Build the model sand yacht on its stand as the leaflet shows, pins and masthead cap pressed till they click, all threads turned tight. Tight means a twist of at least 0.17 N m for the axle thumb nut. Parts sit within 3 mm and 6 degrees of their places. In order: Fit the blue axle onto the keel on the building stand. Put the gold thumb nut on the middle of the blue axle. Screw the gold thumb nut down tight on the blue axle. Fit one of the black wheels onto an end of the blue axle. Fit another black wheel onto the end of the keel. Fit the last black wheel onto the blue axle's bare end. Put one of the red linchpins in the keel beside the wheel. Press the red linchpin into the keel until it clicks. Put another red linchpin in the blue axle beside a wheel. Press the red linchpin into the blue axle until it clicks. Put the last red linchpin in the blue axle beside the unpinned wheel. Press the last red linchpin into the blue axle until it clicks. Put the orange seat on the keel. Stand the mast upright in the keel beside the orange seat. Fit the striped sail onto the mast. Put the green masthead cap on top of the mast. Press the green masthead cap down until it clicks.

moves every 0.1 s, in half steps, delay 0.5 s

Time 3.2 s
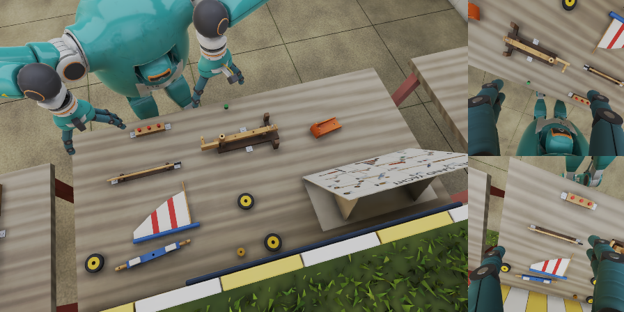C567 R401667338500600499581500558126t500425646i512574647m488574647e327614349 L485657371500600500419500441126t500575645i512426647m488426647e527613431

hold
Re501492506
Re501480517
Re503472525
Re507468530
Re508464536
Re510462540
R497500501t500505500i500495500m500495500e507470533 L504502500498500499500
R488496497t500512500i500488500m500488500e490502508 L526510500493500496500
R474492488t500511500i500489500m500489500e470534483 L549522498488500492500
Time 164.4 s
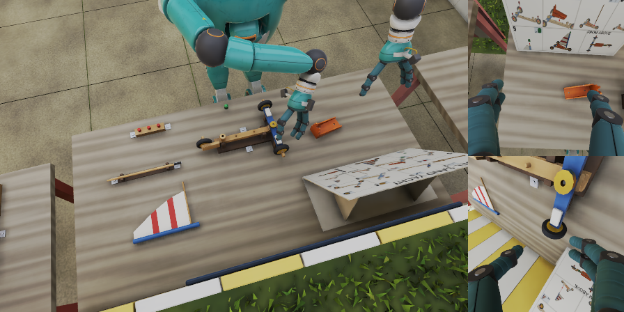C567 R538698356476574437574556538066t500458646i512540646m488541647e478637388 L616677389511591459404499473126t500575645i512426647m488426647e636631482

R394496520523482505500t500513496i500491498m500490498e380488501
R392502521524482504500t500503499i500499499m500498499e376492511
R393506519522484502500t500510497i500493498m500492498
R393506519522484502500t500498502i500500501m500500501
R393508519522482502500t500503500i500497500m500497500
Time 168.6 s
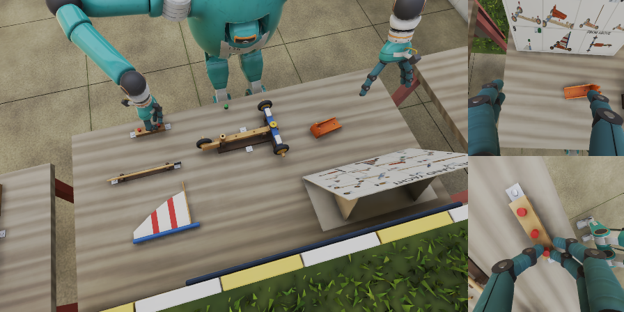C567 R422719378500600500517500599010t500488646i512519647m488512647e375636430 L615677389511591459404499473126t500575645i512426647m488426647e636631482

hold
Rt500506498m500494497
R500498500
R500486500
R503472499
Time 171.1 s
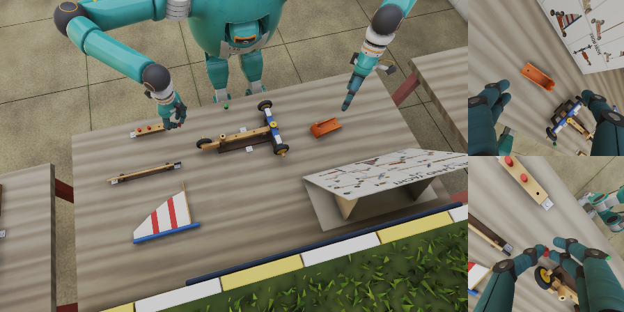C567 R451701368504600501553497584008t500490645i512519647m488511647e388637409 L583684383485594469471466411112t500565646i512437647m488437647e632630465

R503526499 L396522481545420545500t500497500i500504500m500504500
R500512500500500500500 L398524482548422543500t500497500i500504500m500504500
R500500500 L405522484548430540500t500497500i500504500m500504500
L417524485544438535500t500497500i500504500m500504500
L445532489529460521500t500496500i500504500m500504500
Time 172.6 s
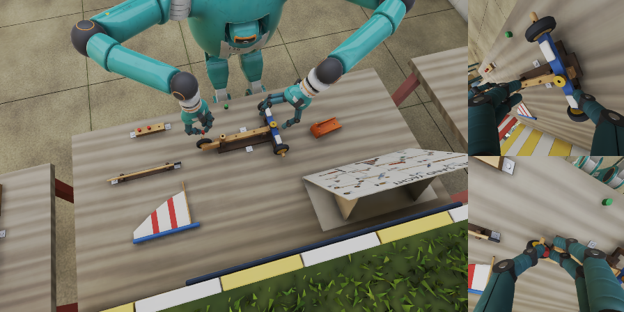C567 R467702363507600500576495565008t500490645i512519647m488511647e398639398 L530700375444582485581550469077t500549646i512456647m488456647e615638435

Lt500497500i500505500m500505500
Lt500496500i500505500m500505500
Lt500495500i500505500m500505500
Li500505500m500505500
Lt500495500i500505500m500505500
Lt500495500i500505500m500505500
Lt500495500i500505500m500505500
Lt500495500i500506500m500506500
Lt500494500i500506500m500506500
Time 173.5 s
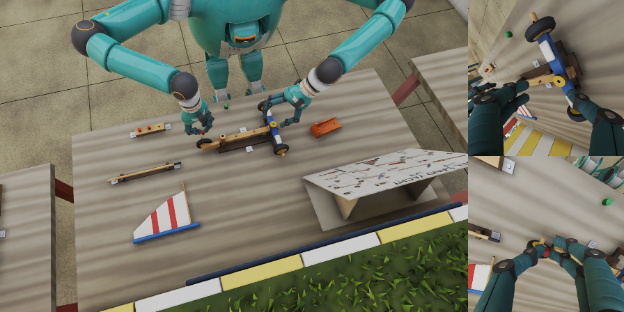C567 R467702363507600500576495564008t500490645i512519647m488511647e398639398 L530700375444582485581550469056t500540646i512467647m488467647e615638435

Lt500494500i500506500m500506500
L500504500t500494500i500506500m500506500
L499518502t500494500i500506500m500506500
L496532502501498498500t500494500i500506500m500506500
L496536502t500494500i500506500m500506500
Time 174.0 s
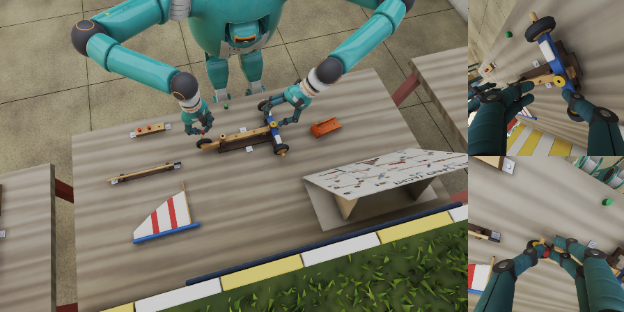C567 R467702363507600500576495564008t500490645i512519647m488511647e398639398 L530700375444582485581550469040t500532646i512476647m488476647e615638435

L498534503t500494500i500506500m500506500
L497530505t500496501i500506500m500506500
L493520507t500499502
Lt500500503
Lt500500503
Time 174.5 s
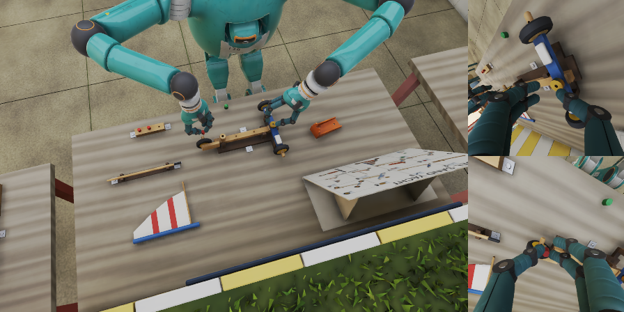C567 R467702363507600500576495565008t500490645i512519647m488511647e398639398 L530704374445582484582549470019t500521645i512484647m488484647e614639434

L490516508t500500502
Lt500501501i500502499m500502499
Lt500502502i500500499m500500499
Li500499500m500499500
Lt500503503
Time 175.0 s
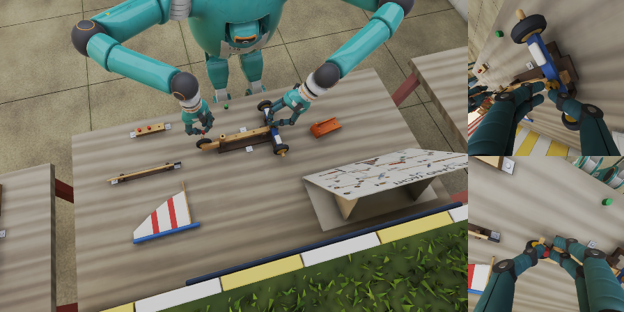C567 R468702363507600500576495565008t500490645i512519647m488511647e398639398 L531706374445582484582549470003t500511644i512490647m488490647e615640434

Lt500504503
R499500497 Lt500505503
R497498491 L493516507
R494498484 Lt500506503
R494498487 L493518507
Lt500507503
Lt500508503
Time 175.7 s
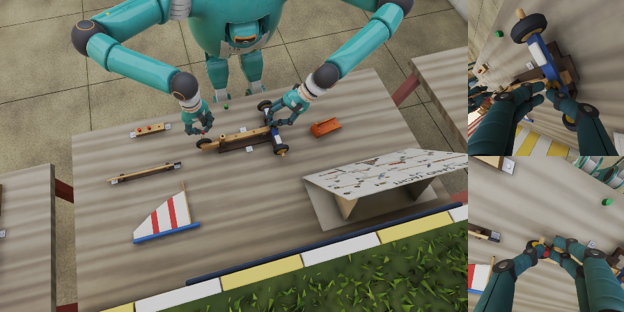C567 R467702363507600500576495564008t500490645i512519647m488511647e398639398 L530706374445582484582549470001t500508645i512490647m488490647e614640434

Lt500509503
hold
R498504499 Lt500510504
R497508501
R497510501 L495520508t500510504
R500510500 Lt500511505
R500510500
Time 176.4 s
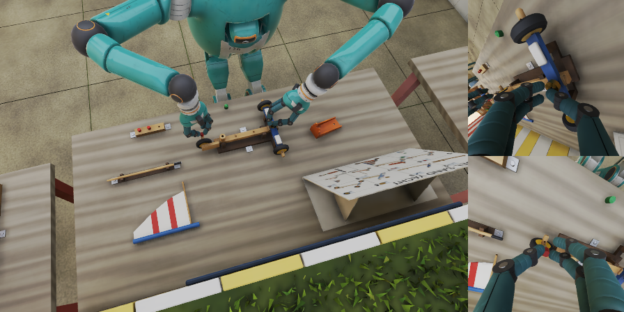C567 R467702361507600500576495565008t500490645i512519647m488511647e399639398 L530706374445582484582549470002t500509644i512490647m488490647e614640434

R500510500 Lt500512505
R498510499 L493520507
R501508498 Lt500513505
R501508498
R499510497
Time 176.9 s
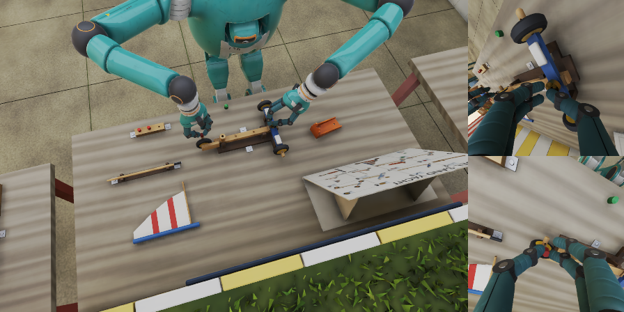C567 R466704361507600500576495564008t500490645i512519647m488511647e398640398 L530706374445582483582549470002t500509645i512490647m488490647e615640434

R499510497 L495520508t500514504
R501510498
R500510500 L496520507
R500510500
R501500498 Lt500513505
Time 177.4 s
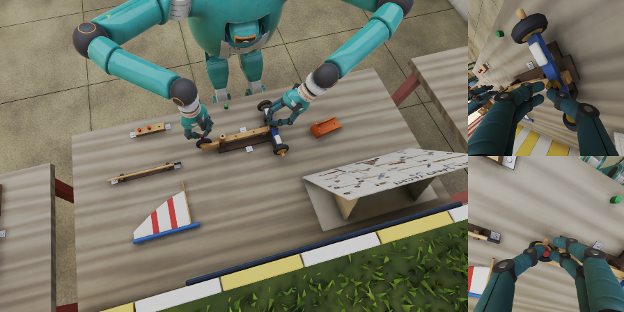C567 R466706361507600500576495564008t500490645i512519647m488511647e398641397 L530706374445582483582549470002t500509645i512490647m488490647e614640434

R499498497
Lt500514505
hold
hold
hold
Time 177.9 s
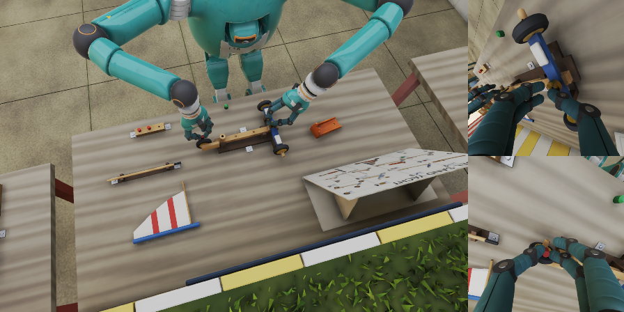C567 R467707361507600500576495564008t500490645i512519647m488511647e399641397 L530706374445582484582549470004t500511645i512490647m488490647e614640434

Rt500499500m500499499
Rm500499500
Rm500501500
Rt500499500i500502500m500501500 Lt500513505
Rt500498500i500504500m500503500
Rt500496500i500505500m500504500
Rt500493500m500506500
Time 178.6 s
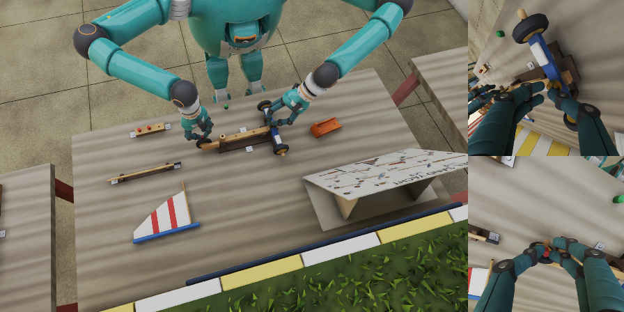C567 R466707360507600500576495565009t500489646i512519647m488511647e399641397 L530706374445582484582549470004t500511645i512490647m488490647e614640434

Ri500499500m500505499 L496520507t500513504
Ri500497500
Ri500495500
Rt500499500
Rt500499500
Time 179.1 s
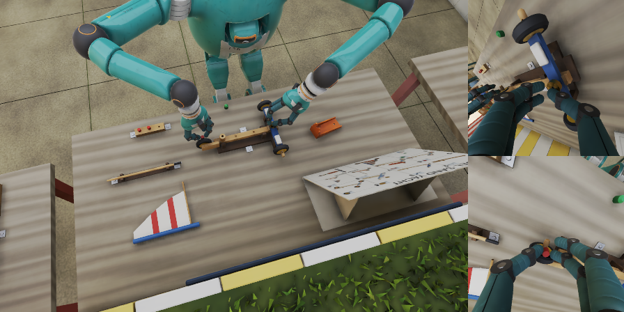C567 R466707360507600500576495565016t500486646i512523647m488515647e399641397 L530705374445582484582549470003t500510645i512490647m488490647e614640434

R500500500 Lt500512504
R500490500t500499500
R500476500m500499500
R513474506
R530484512
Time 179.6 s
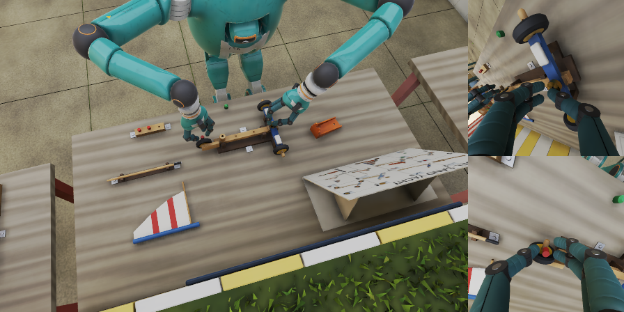C567 R466707361507600500576495564021t500481646i512519647m488519646e399641397 L530705374445582484582549470004t500511645i512490647m488490647e614640434

R527494510
Lt500511504
hold
hold
hold
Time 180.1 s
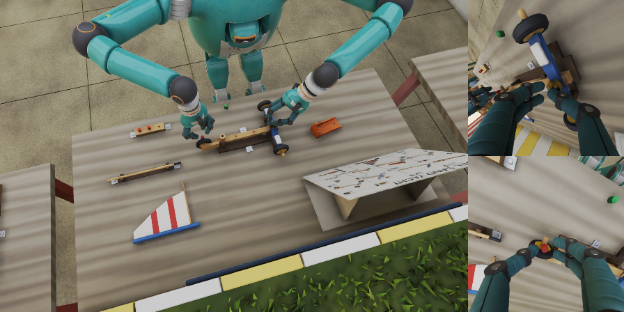C567 R468703362507600500576495564021t500480646i512518647m488518646e400640397 L530705374445582484582549470004t500511645i512490647m488490647e614640434

hold
R501502498
hold
Lt500511504
hold
Lt500510504
R500502500
R500506500
R499510497 Lt500510503
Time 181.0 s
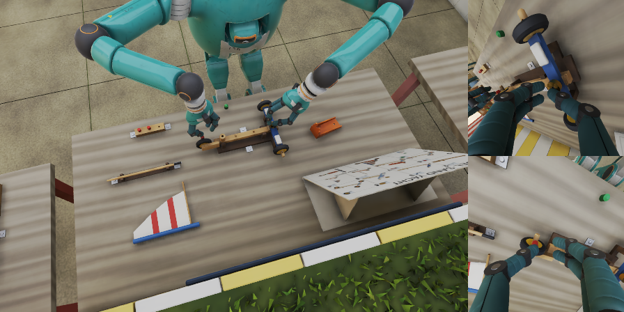C567 R471703363507600500576495564021t500480646i512518647m488518646e401640396 L530706374445582484582549470004t500511645i512490647m488490647e614640434

R499512497
R501512498
R500512500
R500514500 Lt500510504
R500516500
R501520498t500499501
R501522498 L496522507
